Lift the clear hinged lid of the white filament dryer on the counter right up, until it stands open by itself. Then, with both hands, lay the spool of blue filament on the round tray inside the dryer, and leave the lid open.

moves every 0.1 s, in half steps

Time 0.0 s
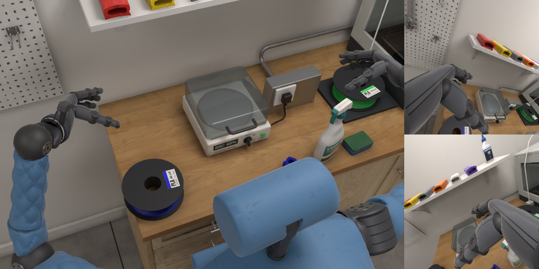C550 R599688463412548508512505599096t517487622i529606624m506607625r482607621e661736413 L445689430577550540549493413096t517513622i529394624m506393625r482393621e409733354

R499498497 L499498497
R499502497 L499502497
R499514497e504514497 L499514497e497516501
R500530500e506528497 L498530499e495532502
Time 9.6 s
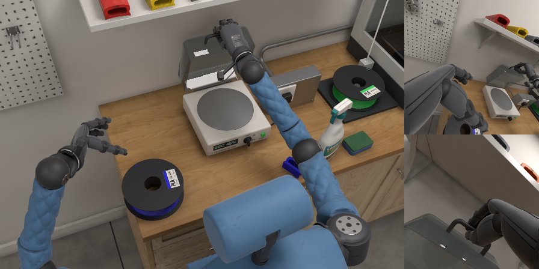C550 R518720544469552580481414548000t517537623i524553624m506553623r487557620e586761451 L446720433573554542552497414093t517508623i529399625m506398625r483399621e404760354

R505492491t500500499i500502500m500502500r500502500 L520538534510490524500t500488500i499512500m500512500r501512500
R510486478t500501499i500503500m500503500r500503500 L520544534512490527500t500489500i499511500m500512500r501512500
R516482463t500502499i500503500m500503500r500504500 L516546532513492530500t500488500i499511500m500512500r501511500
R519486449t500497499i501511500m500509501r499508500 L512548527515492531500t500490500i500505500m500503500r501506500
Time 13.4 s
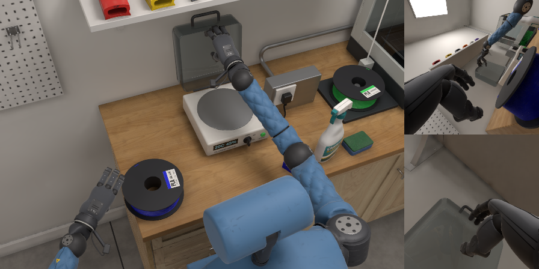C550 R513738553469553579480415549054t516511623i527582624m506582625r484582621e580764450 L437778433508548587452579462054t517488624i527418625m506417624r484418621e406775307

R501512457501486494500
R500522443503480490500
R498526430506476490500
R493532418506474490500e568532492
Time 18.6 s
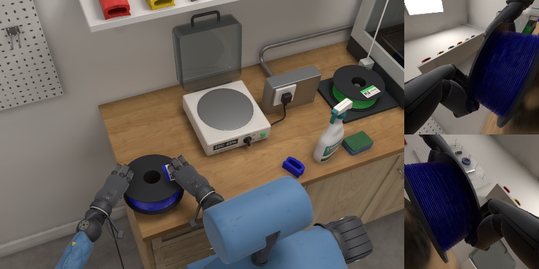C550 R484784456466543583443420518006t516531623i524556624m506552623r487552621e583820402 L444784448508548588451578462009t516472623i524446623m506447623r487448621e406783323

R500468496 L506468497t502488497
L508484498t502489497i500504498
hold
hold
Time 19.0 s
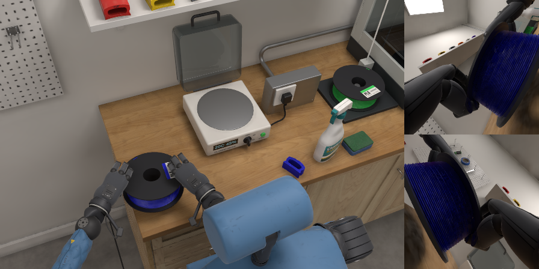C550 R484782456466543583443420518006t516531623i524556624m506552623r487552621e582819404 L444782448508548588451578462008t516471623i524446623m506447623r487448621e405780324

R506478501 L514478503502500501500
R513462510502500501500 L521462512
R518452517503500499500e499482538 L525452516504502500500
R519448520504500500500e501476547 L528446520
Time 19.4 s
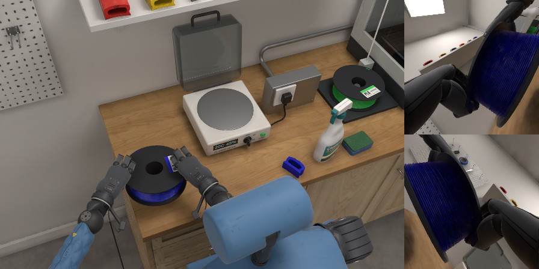C550 R487775459466542584443420517006t516531623i524556624m506552623r487552621e582817408 L447775451508546589451579464008t516471623i524446623m506447623r487448621e404778328

R523442524e511466563 L531442526504500500500
R529438530503500502500e517460569 L535438531
R537444541504500500500e525464558 L546444541503502502500
R544454552e533470544 L553452553503502502500
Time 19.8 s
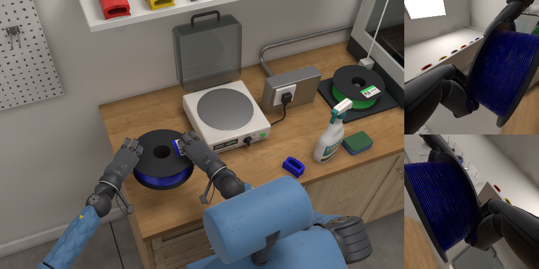C550 R493765468466539586443419515006t516531623i524556624m506552623r487552621e587811420 L454765460508543590450580466008t516471623i524446623m506447623r487448621e403772339

R552470559502500501500e539480529 L560468561
R556482563 L562482565
R557490566 L564488566
R557490566500502500500 L564488566502502501500e538498588
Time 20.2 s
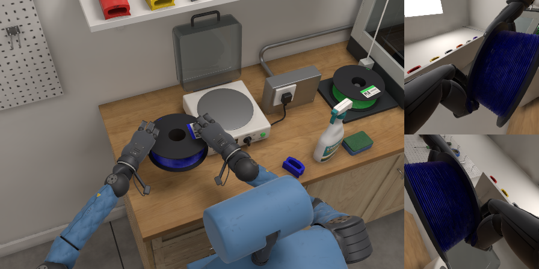C550 R505763483466539586444419515006t516531623i524556624m506552623r487552621e598807426 L466763476508543590450580466008t516471623i524446623m506447623r487448621e408772357

R556490563 L564490566e543496583
R556492563 L563490567
R556492563 L564488566
R555492565 L564490566500502500500
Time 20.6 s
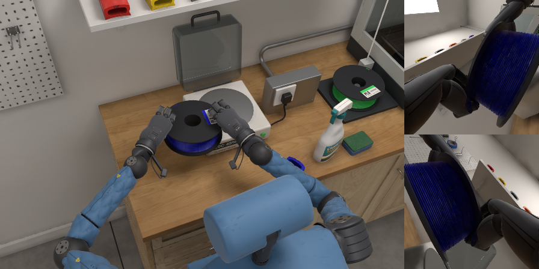C550 R518763498467539586444419515006t516531623i524556624m506552623r487552621e610801429 L478763491508543590449580467008t516471623i524446623m506447623r487448621e418772374

R555490565t501510497 L562490565
R554490562500502500500 L562490565
R554490562 L562488565t502490498
R554490562 L562488565501502498500
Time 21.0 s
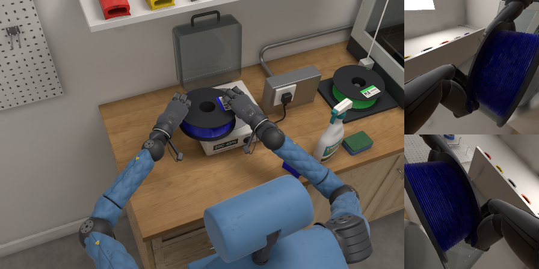C550 R530763514468539586444419516007t516531623i524556624m506552623r487552621e619795431 L490763507509543590449580467008t516471623i524446623m506447623r487448621e432771388

R553490561 L561490564
R549490560 L558490560
R544494552 L552492554
R539498545 L547496547500502500500
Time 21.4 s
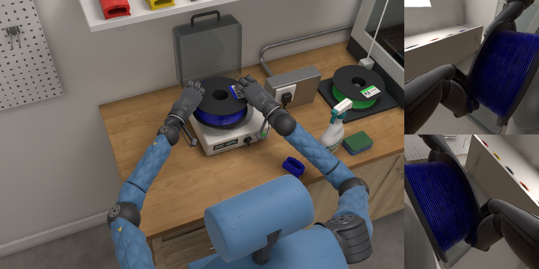C550 R541764527468539586444419516007t516531623i524556624m506552623r487552621e626788434 L501763521510543590449580468008t516471623i524446623m506447623r487448621e450769399

R529510534501502498500 L540506536
R522516526 L531516526
R513522514500500500500 L522524514
R506522506t500510497 L516522504
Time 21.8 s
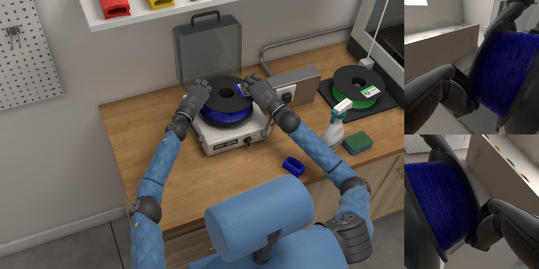C550 R546769534468539586444419516007t516531623i524556624m506552623r487552621e627788434 L506769527510543590449580468008t517471623i524446623m506447623r487448621e465769403

R499516497 L508518498t501490498
R497510494t500510498 L506512494
R495502493 L504502493
hold
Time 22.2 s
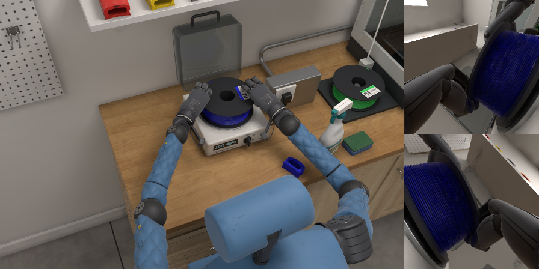C550 R547772534468538587445418516007t516531623i524556624m506552623r487552621e626790432 L506772527510542590449580468008t517471623i524445623m506447623r487448621e468771403

hold
R493498496t500505499i500497499 Lt500495499i500502499
Rt500499500i500499500 L506498494t500501500i500501500
R494498494i500501500m500501500r500501500 L506498494i500499500m500499500r500499500
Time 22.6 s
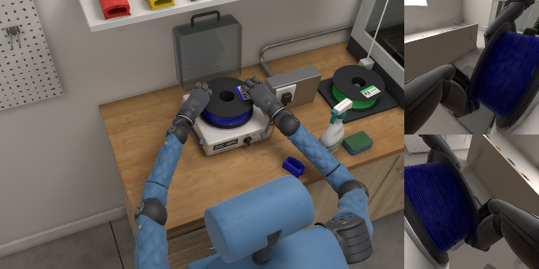C550 R546773534468538587445418516009t516529623i524557624m506552623r487552621e626791432 L507772528510542590449580468011t516473623i524445623m506447623r487448621e469772403

R495498493t500499500i500502500m500502500r500502500 Lt500501500i500498500m500498500r500498500
Rt500499500i500503500m500503500r500503500 L504496493t501500500i500497500m500497500r500497500
R497496489t500499500i500503500m500504500r500504500 L501496489t501501500i500497500m500496500r500496500
R510494478498506499500t501492500i501511500m500514501r499511500 L493494476500496500500t501507500i501487501m500486501r499489500
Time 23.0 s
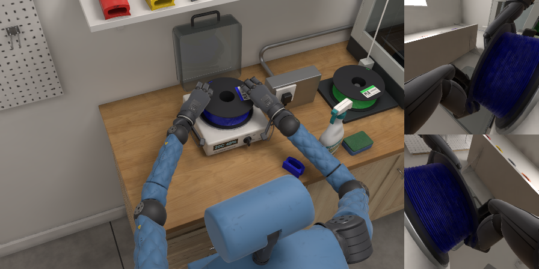C550 R547773533469539587444419516016t515527623i525561624m506556623r487556621e626790432 L507772527510543590449580468017t516476623i525442623m506443623r487444621e468772403

R525492468500510500500t502485500i502517500m500517501r498522500 L483490461500490500500t501513500i502483501m500484501r498478500
R538490457501514498500t501487500i501514500m500515501r498518500 L471492445500484500500t501512500m500485501
R546488450501518498500t501495500i501507500m500510501r499510500 L467490436500482500500t500504500i501492501m500490501
R546474446500520500500t500502500r500504500e526518466 L472474432500482500500t500498500e451540464
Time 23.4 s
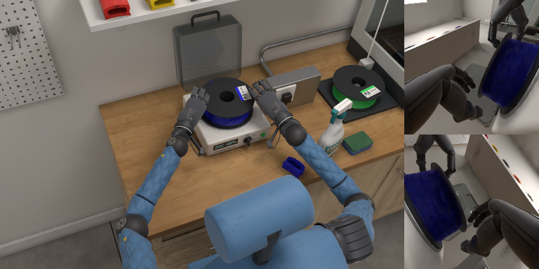C550 R556771524479539590446419523044t517514623i526576624m506575624r485575621e630796425 L501771515499543590453580462045t517486623i526425625m506425624r485424621e455781396

R541454447500518500500e529502477 L475452434501484498500t500496500e458522472
R534436451500514500500r500501500 L480438441500486500500
R527428456500512500500 L483430449500488500500
R524430461501510498500 L486428455500490500500
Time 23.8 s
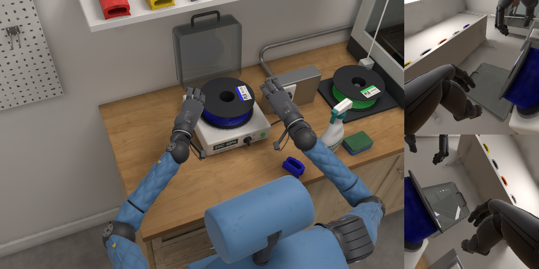C550 R563758514488539591449419528042t517517623i526576624m506576624r485576621e637794421 L497758503490543590457580457043t517483623i526424625m506424625r485423621e446782391

R521436466501510498500 L487434461500490500500
R517444470500508500500 L492444466500492500500
R512454475500506500500 L493456471500494500500
R507474483 L494474483
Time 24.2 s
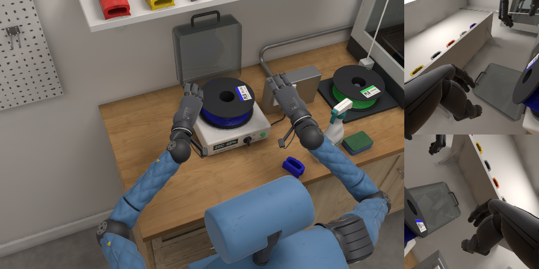C550 R567747508493539592450419531042t517517623i526576624m506576624r485576621e640789423 L495747496485543589460580455043t517483623i526424625m506424625r485423621e442778392

hold
hold
L499496497
R499496497
hold
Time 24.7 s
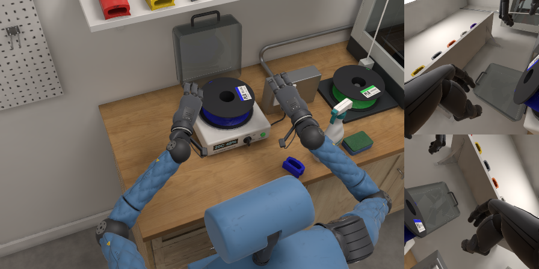C550 R568747508494539592450419531042t517517623i526576624m506576624r485576621e640789423 L495747496485543589460580455043t517483623i526424625m506424625r485423621e442778392

R497494498 L497496496
R495494497 L495496497
hold
L497496496
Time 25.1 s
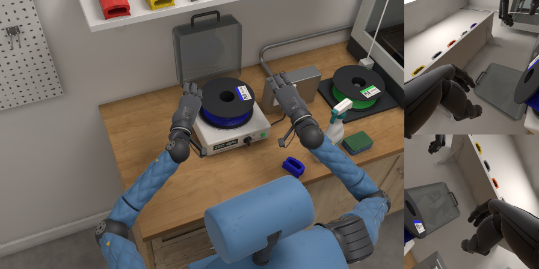C550 R567747508494539592450419531042t517517623i526576624m506576624r485576621e640789424 L494747496485543589460580455043t517483623i526424625m506424625r485423621e442778391

hold
hold
hold
hold
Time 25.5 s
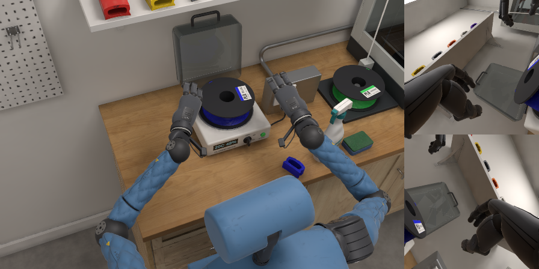C550 R567747508493539592450419531042t517517623i526576624m506576624r485576621e640789424 L494747496485543589459580455043t517483623i526424625m506424625r485423621e442777391

hold
hold
hold
hold
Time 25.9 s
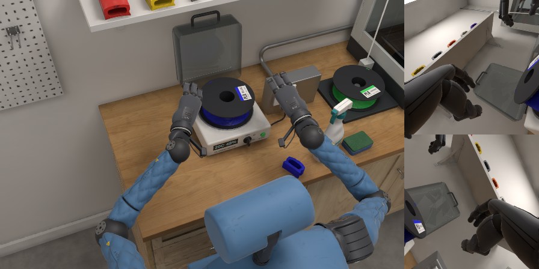C550 R567747508493539592450419531042t517517623i526576624m506576624r485576621e640789424 L494747496485543589459580455043t517483623i526424625m506424625r485423621e442777391

done
